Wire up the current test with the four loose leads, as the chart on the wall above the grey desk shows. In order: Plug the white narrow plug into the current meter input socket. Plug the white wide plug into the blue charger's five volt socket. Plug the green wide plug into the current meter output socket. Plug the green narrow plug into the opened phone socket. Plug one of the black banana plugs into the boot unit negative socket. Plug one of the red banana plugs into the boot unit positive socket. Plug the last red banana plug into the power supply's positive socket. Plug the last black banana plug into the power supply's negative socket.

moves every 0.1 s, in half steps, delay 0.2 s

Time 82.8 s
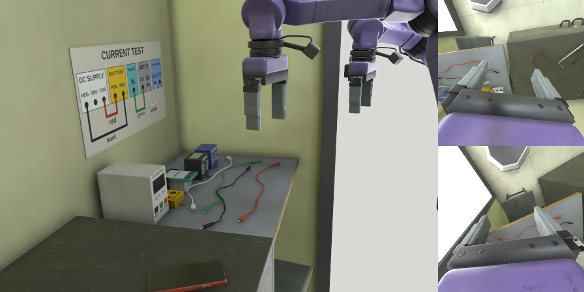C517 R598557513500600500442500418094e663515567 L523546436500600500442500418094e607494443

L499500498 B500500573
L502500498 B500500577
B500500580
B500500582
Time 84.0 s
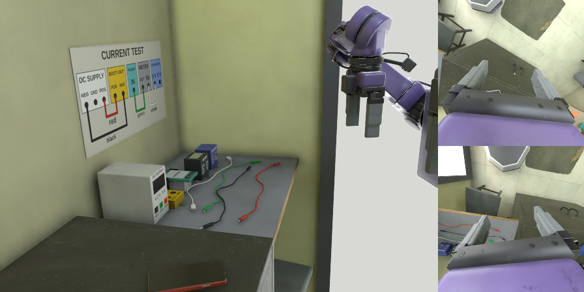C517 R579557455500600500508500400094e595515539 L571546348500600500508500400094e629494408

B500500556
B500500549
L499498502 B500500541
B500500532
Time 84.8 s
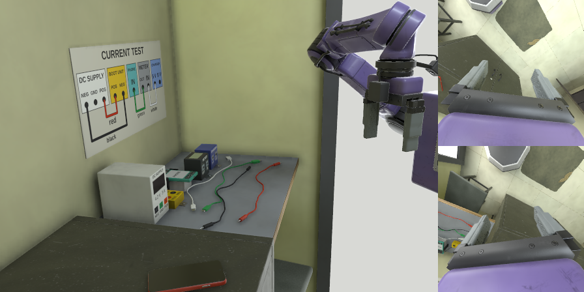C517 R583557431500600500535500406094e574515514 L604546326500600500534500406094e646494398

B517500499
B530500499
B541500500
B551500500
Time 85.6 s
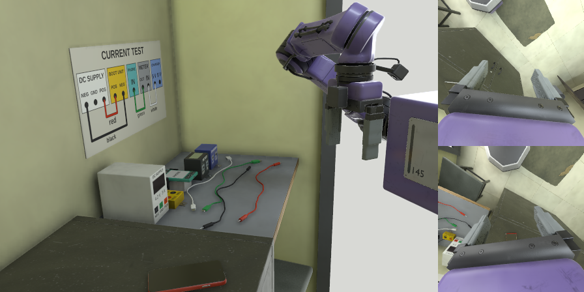C517 R554557421500600500535500406094e546515504 L575546315500600500534500406094e617494388

R500500500 B562500500
B558500500
R504498501 B550500500
B541500500
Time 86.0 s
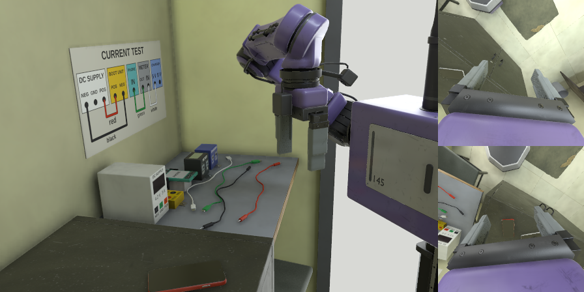C517 R531557413500600500534500406094e526515496 L552546307500600500534500406094e598494381

B530500500
B518500500
B507500498
B501500492
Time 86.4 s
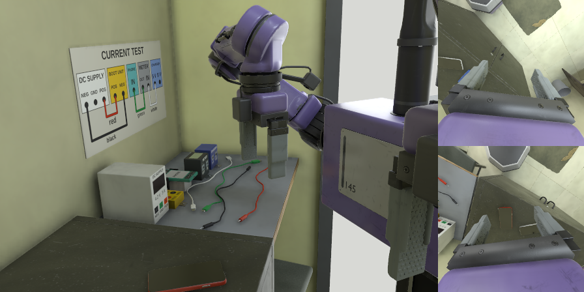C517 R515557407501600500534500406094e509515490 L536546301500600500534500406094e581494374

B499500483
B499500471
L495500504 B500500460
R495502504 B500500450
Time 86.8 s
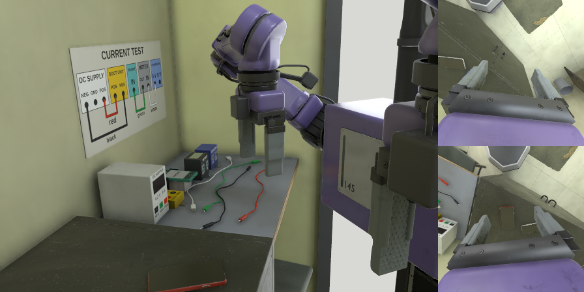C517 R515557411500600500530500405094e510515494 L531546304500600500530500405094e576494375

L495500504 B500500442
B500500435
B500500429
B500500425
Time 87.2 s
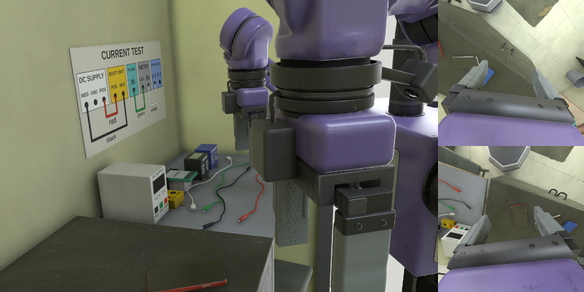C517 R512557426500600500514500401094e522515508 L510546318500600500514500401094e567494380

B500500422
B500500420
B500500420
B500500422
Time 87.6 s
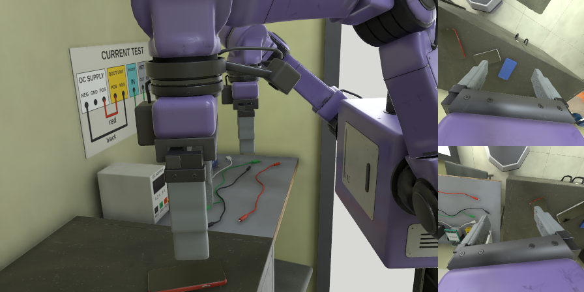C517 R513557447500600500491500400094e541515525 L486546342500600500490500400094e556494389

B500500425
B500500430
B500500437
B500500445
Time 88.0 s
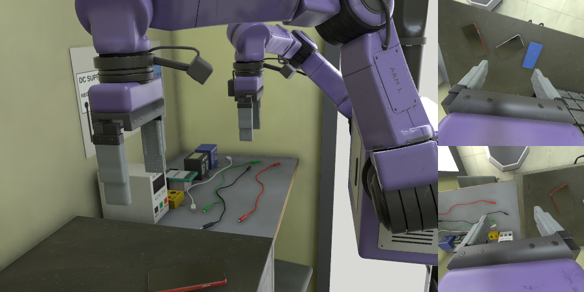C517 R517557464500600500471500404094e558515534 L470546367500600500471500404094e549494398

B500500454
B500500464
B500500474
L501500496 B500500485
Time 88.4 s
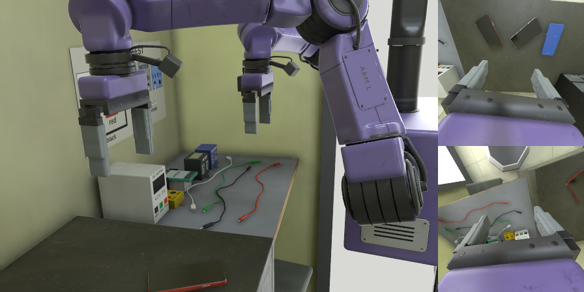C517 R524557478500600500455500411094e578515540 L461546390500600500455500411094e543494409

R497500496
hold
L499500496
L500500498
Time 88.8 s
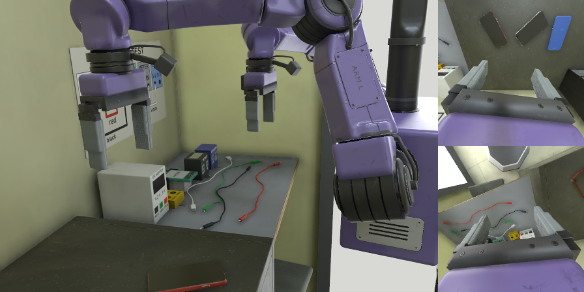C517 R525557480500600500453500412094e581515541 L460546394500600500453500412094e542494410

hold
hold
R484518511500508500460
R468540523500518500460
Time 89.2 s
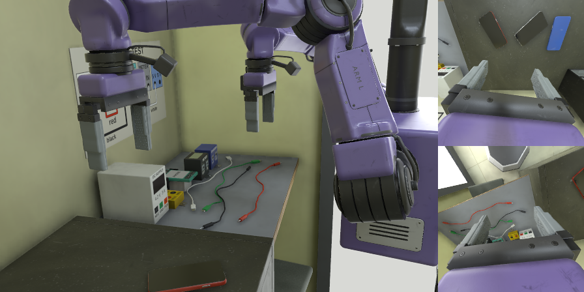C517 R525557479500600500453500412094e581515541 L460546393500600500453500412094e542494410

R448562535500526498460
R438576544500532498482
R432584549500536498500
R431586551500538500500
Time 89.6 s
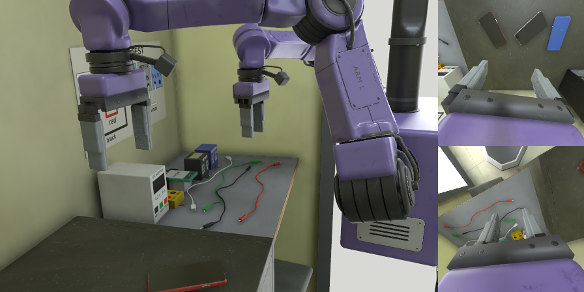C517 R517566485501600500441500419040e577519542 L460546393500600500453500412094e542494410

R429586550498538500500
R429586550498538500500
R427588550500538500500
R427588552500538500500
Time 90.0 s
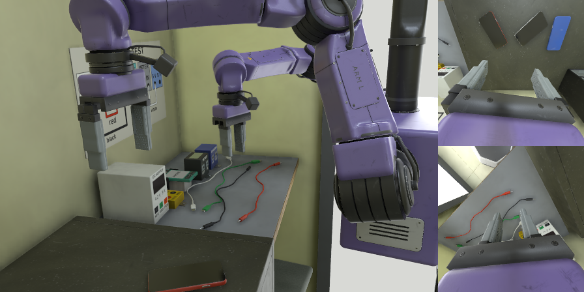C517 R504582493502600498424500435040e572527543 L460546393500600500453500412094e542494410

R427588552500538500500
R427588552500538502500
R429586550500538502500
R430584547498538502500
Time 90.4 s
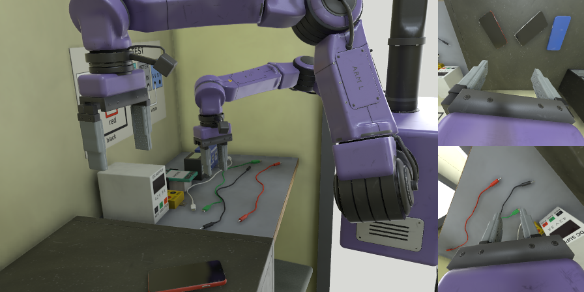C517 R491597502502600498411501454040e565536542 L460546393500600500453500412094e542494410

R436576544498534502500
R443568540500530502500
R452558534500522502500
R461546527500516502500
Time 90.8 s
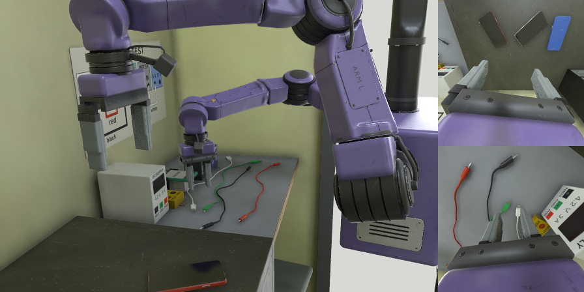C517 R481610510501600497404500472040e560544540 L460546393500600500453500412094e542494410

R475528515
R489512506
hold
R500500500500500500500
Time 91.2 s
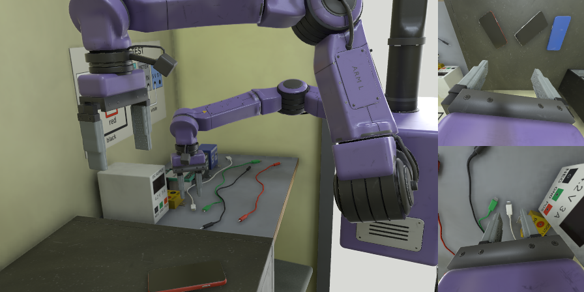C517 R475617514501600497402500481040e555550536 L460546393500600500453500412094e542494410

hold
R500500500
R500502500
R500512500
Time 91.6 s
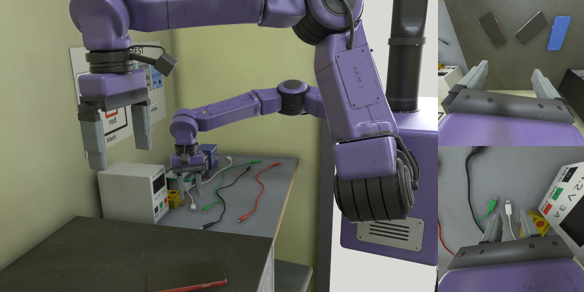C517 R475618514501600497402500481040e555550536 L460546393500600500453500412094e542494410

R500524500
R500530500
R500530500
R500524500
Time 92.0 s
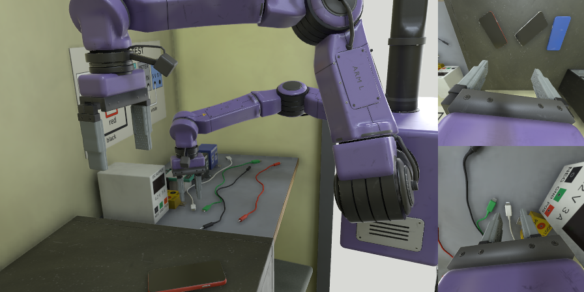C517 R475621514501600497402500481040e555552536 L460546393500600500453500412094e542494410

R500518500
hold
hold
hold
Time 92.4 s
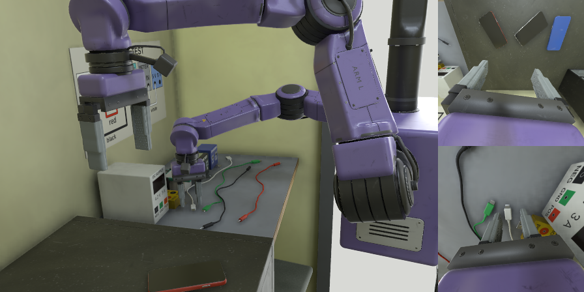C517 R475624514501600497402500481040e554554535 L460546393500600500453500412094e542494410

hold
R500502500
R500504500
R500506500
R502506500
R502508500
R500508500
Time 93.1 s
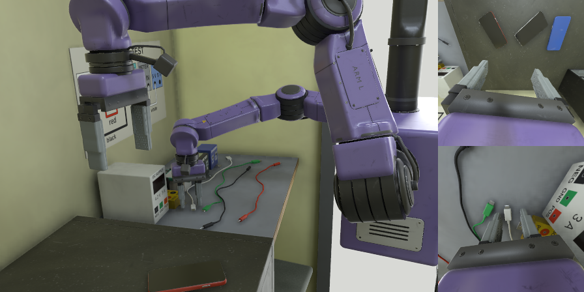C517 R475625514501600497402500481040e554554535 L460546393500600500453500412094e542494410

R500508500
R500506500
R500506500
R500506500
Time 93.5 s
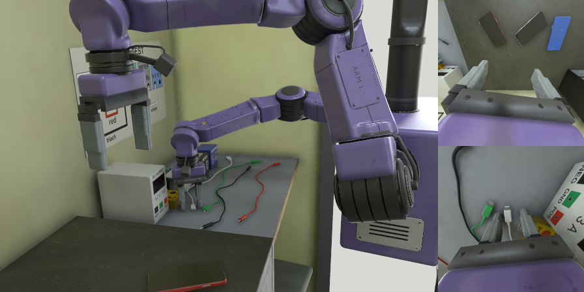C517 R475627514501600497402500481040e554555535 L460546393500600500453500412094e542494410

R500506500
R500506500
R500508500
R500500500
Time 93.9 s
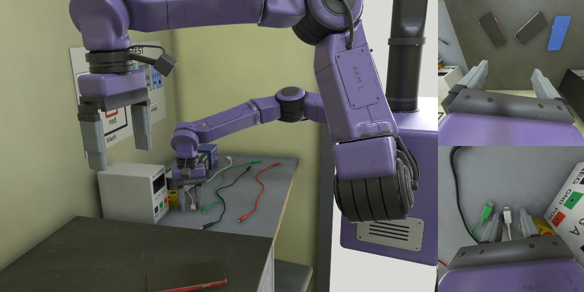C517 R475627514500600497402500481040e554555535 L460546393500600500453500412094e542494410

hold
hold
hold
hold
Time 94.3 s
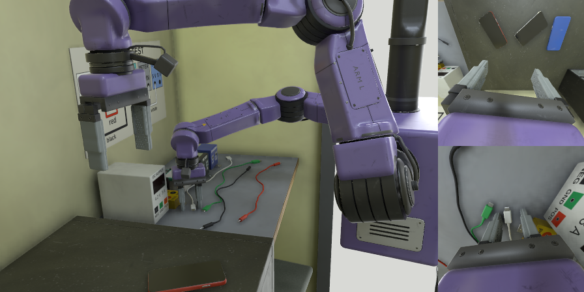C517 R475627514501600497402500481040e554555535 L460546393500600500453500412094e542494410

hold
R502500502
R503500504500500500460
hold
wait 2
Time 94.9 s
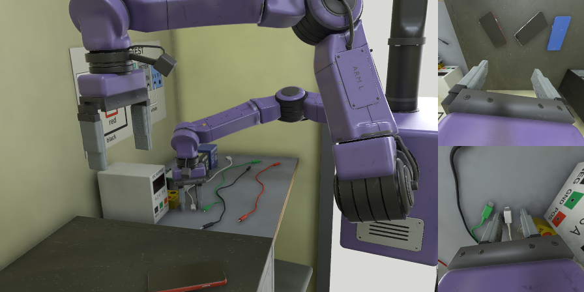C517 R475627514501600497402500481019e554555536 L460546393500600500453500412094e542494410

hold
hold
R503472504500506500500
R506446509500518500500
R523432532498540500500
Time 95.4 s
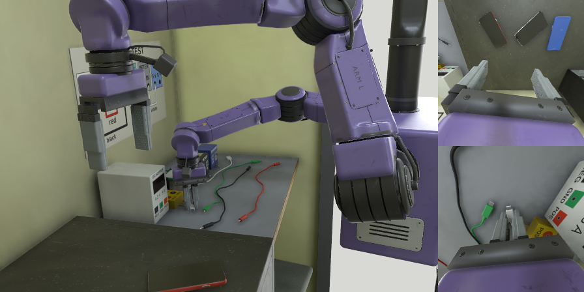C517 R475627514501600497402500481013e555555536 L460546393500600500453500412094e542494410

R542440557500560500500
R559460578500574498500
R567478588500580498500
R571492594500582498500
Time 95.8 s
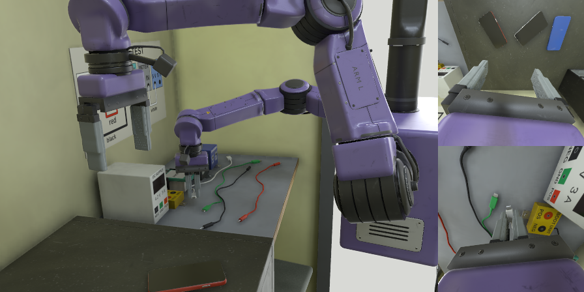C517 R480617521499600497400499507013e562548544 L460546393500600500453500412094e542494410

R571496596500582500500
R571498594500582500500
R570498592500580500500
R565500585500574498500
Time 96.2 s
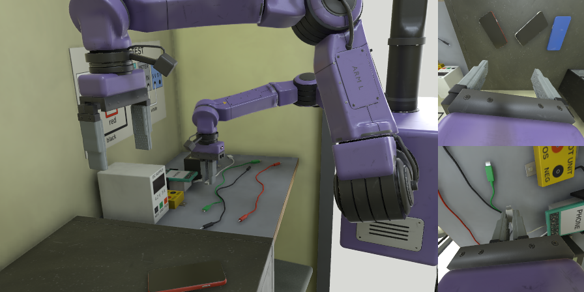C517 R492615537498600497416500554013e577547556 L460546393500600500453500412094e542494410

R557500576500566498500
R548500564500556498500
R539500551500546500500
R525498532502528500500
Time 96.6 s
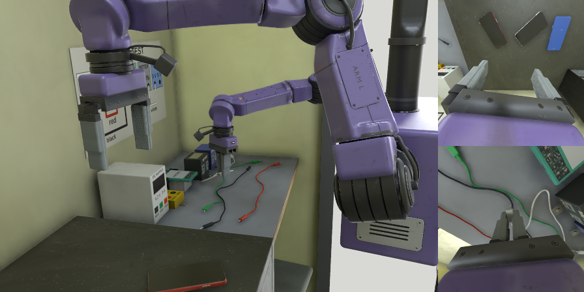C517 R503615552497600498447500585013e588548562 L460546394500600500453500412094e542494410

hold
hold
R500500500500500500500
hold
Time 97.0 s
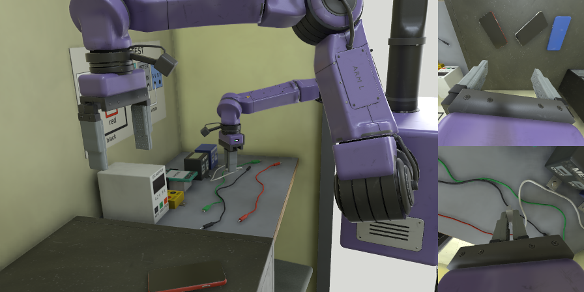C517 R507614558497600499462500592013e592548563 L460546394500600500453500412094e542494410

hold
R500500500
R498500502500502500500
R496502511500508500500
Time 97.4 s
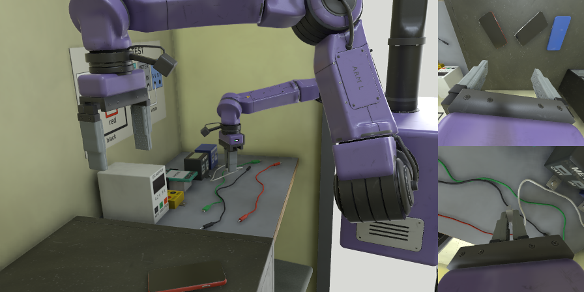C517 R507615558497600499462500593013e592548563 L460546393500600500453500412094e542494410

R492502522500516500500
R489504537500526500500
R483506548500536500500
R480508561500546500500
